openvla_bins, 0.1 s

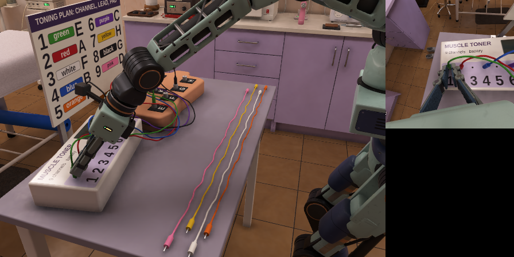R -258 84 756, -58 71 40, -6 -52 85, 11. Base. Camera 549, -1 -87 -49

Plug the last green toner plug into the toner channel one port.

129 130 129 128 128 128 0 128 128 128
